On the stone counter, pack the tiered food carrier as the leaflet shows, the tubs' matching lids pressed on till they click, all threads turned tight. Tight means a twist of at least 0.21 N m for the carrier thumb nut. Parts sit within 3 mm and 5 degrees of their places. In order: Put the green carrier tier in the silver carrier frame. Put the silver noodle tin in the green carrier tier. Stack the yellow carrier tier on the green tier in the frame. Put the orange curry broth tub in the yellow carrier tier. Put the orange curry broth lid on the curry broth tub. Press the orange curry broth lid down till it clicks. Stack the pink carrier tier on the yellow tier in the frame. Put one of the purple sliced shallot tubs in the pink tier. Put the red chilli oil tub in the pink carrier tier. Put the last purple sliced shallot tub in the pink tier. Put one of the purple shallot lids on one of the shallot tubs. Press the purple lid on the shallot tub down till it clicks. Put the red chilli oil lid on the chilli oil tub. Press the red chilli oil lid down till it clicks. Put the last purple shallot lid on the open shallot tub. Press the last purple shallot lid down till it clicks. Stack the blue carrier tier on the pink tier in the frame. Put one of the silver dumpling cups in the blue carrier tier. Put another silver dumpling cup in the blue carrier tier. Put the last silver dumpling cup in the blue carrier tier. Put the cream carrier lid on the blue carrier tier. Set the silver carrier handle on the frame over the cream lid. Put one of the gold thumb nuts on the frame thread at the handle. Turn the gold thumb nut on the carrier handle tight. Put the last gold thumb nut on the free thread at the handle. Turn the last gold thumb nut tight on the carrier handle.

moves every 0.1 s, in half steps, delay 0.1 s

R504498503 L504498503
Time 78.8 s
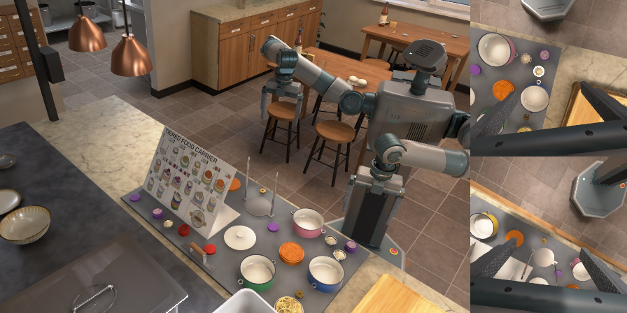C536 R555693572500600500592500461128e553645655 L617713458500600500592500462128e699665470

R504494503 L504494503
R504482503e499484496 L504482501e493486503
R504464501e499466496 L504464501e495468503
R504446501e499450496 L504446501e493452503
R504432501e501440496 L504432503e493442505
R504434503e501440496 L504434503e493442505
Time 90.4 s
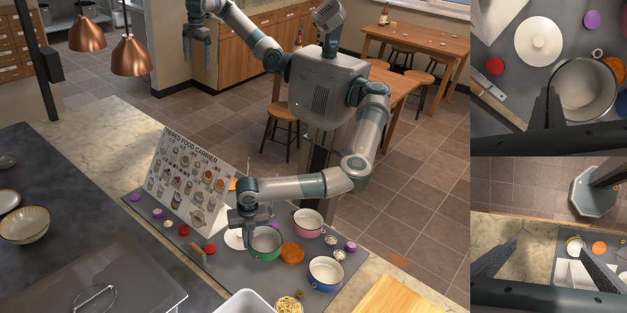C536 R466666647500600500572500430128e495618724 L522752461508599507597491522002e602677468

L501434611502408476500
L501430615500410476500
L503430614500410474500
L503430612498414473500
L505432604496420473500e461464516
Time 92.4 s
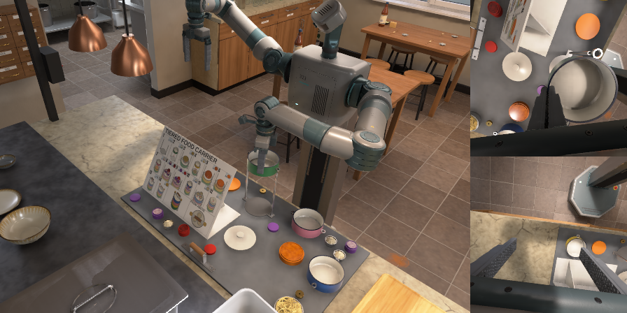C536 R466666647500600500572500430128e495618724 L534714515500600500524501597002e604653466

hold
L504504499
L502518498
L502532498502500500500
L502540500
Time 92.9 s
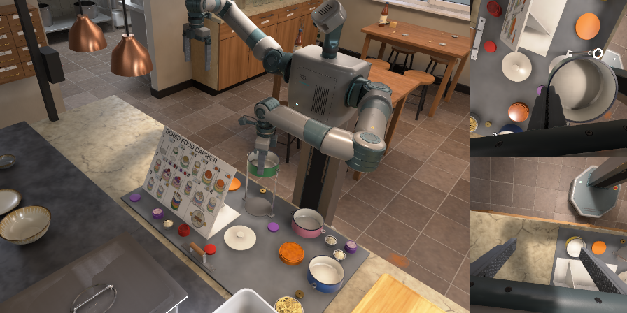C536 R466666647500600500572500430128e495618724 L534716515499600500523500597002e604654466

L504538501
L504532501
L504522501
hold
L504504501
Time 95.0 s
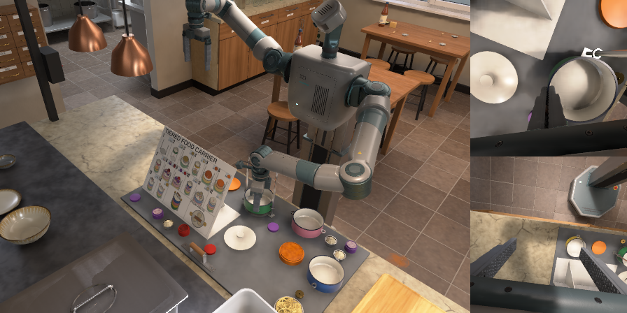C536 R466666647500600500572500430128e495618724 L533765515500600501523499597002e604683469

L504510503500500500513
hold
L502498500
hold
hold
hold
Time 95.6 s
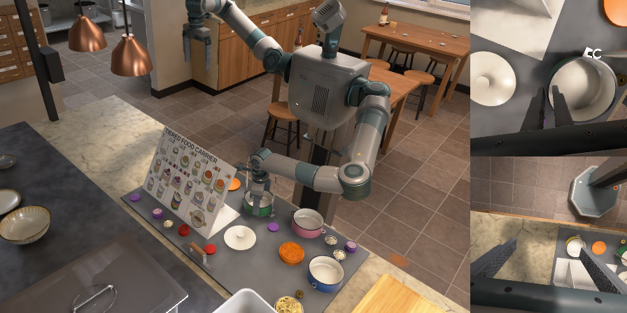C536 R466666647500600500572500430128e495618724 L533767515500600501524500597015e604685469

L504472501
L504444499
L501420496
L500412490498498502500
L500414474e506442487
L503424452496496501500
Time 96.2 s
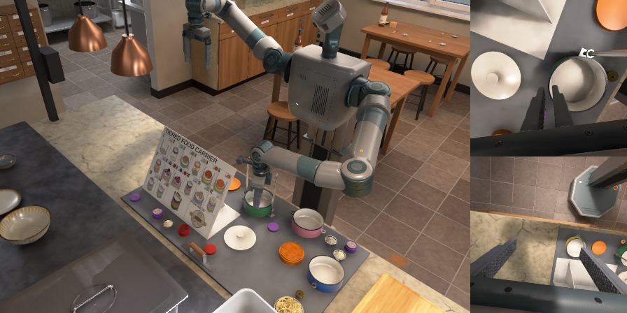C536 R466666647500600500572500430128e495618724 L533756514499600500523500597015e605679468

L509442425496496499500
L517464401498496500500
L521484386500496500500
L525498376500494500527
L528508371500494500500
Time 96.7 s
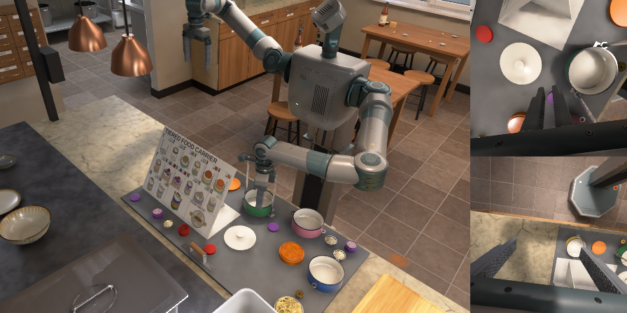C536 R466666647500600500572500430128e495618724 L535745499499600498521502598015e612670463

L530512367500494500540
L531514363500494500528
L531516363500494500534
L531516361
L533518361500494500510
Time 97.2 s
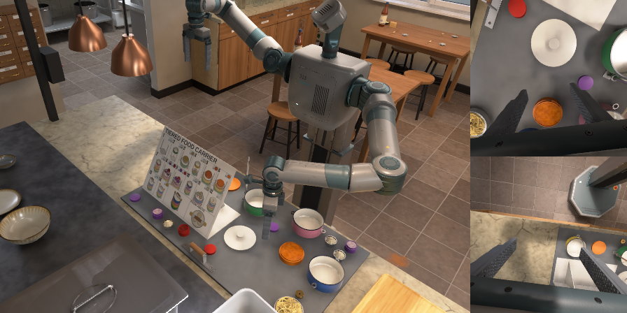C536 R466666647500600500572500430128e495618724 L540748472499600499517501599098e624671460

L531518363
L533518363498494500500
L531518363498494500500
L531518363
L531518363500494502500
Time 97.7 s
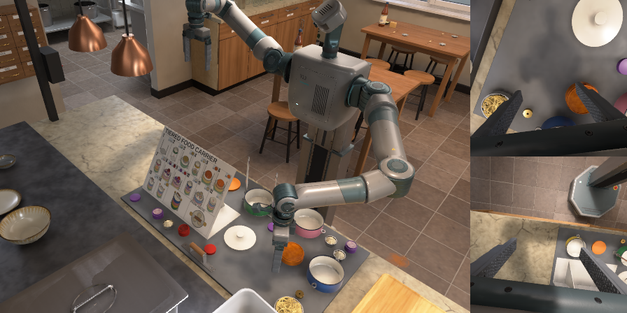C536 R466665647500600500572500430128e495618724 L546752443500600500513500599108e629672460

L530518365
L529518373500494502500
L525518384
L520516410498496500500
L514512433
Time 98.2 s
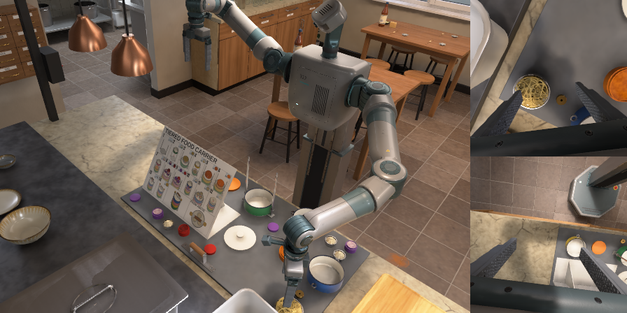C536 R466665647500600500572500430128e495618724 L552756416499600501509499600108e623675461

L510506463
hold
hold
hold
L502498500
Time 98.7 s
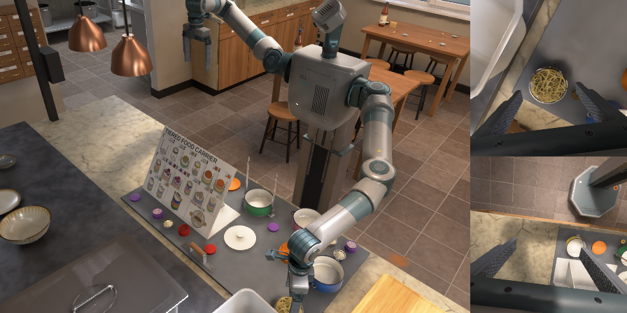C536 R466665647500600500572500430128e495618725 L554758407500600501508499600108e617676463

hold
hold
L502518500
L502538500
L502554500
L500552502
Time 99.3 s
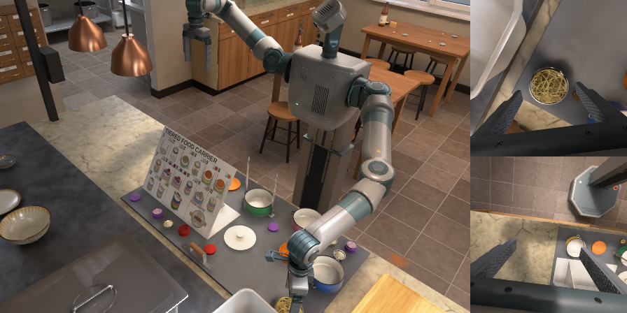C536 R466665647500600500572500430128e495618725 L554760407500600500508500600108e616677463

L502544502
L504532503
L504518501
hold
L502504500
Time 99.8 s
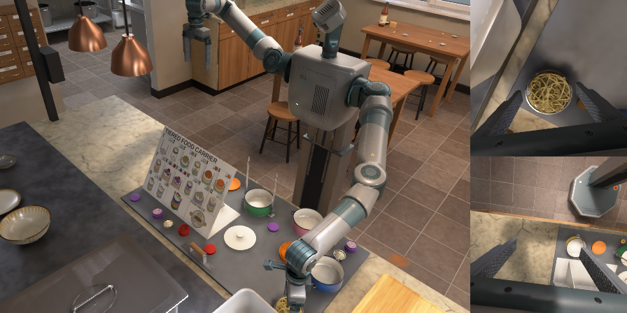C536 R466665647500600500572500430128e495618725 L553769407500600500508500600108e613682465

L502500502
hold
L504498503500500500480
hold
hold
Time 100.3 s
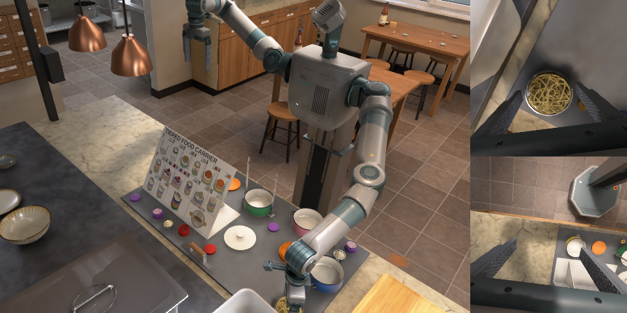C536 R466666647500600500572500430128e495618725 L553770407500600500508500600096e613682465

hold
hold
L504498501500500500497
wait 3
L500480512500502500500
L494462525500506500500
L483446558498512502500
L474442593497518504500e564464477
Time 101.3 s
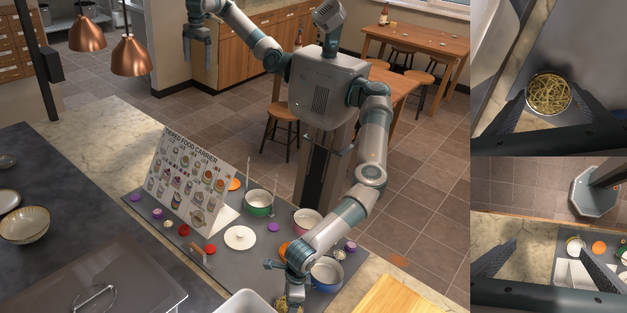C536 R466666646500600500572500430128e495618725 L553768408500600500509500600090e615681464

L468444619497520504500e562464481
L466450632499520504500e545470486
L465454636499518504500e530476490
L465460638499518504500e515482494
L465462638499518504500e505486497
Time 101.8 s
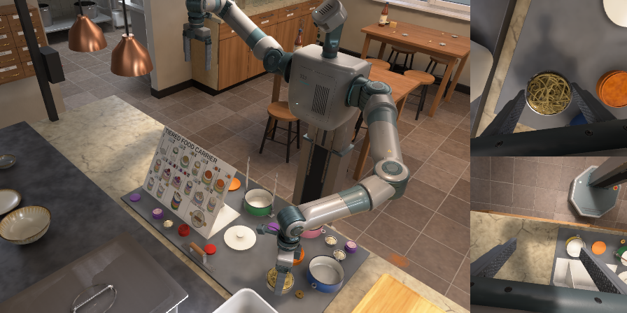C536 R466665647500600500572500430128e495618725 L546757430497600498522503598090e627674460

L467462639499518504500e492486499
L467462639499518504500e486484500
L467462639497516504500
L465462638497516504500
L465464638497518504500
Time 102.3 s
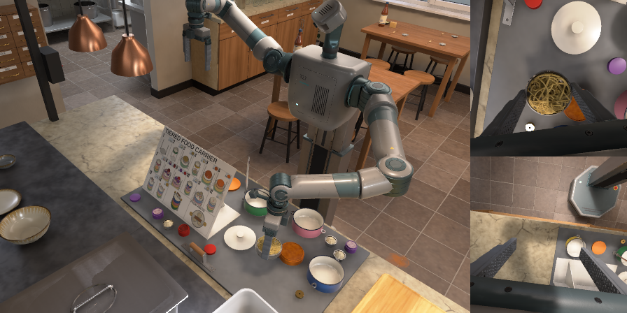C536 R466666647500600500572500430128e495618724 L539750458494600496534506594090e627670460

L467466639500518502500
L467466639498520502500
L471468637497520504500
L473472640497524506500
L481480641495530505500
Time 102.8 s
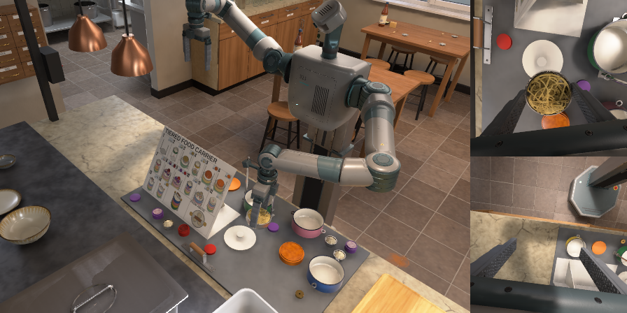C536 R466666647500600500572500430128e495618724 L531743486492600494546509589090e617668462

L485488639495538503500
L497500627496546501500e434496524
L508512610496552497500e442500524
L521524592499562492500
L529532579500568486500
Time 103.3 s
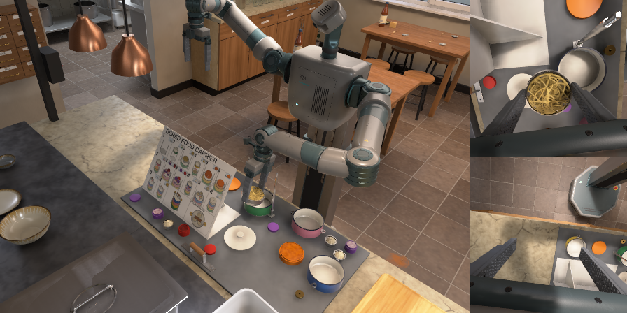C536 R466666647500600500572500430128e495618724 L528742514488599493568513573090e604668466

L538538568502572484500
L542540557505570482500
L538534542506560485500
L532524529506544489500
L520512517505526493500
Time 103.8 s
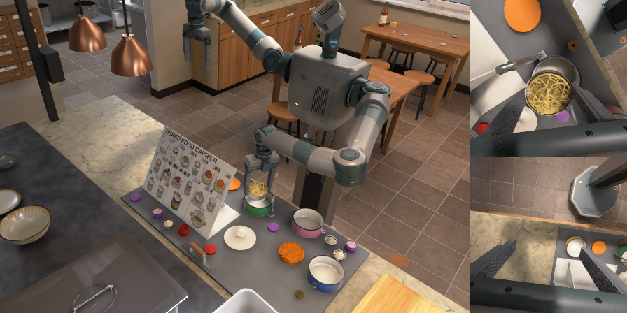C536 R466666647500600500572500430128e495618724 L535750527497600498594503533090e597671470

hold
L506500503
hold
hold
L504510499
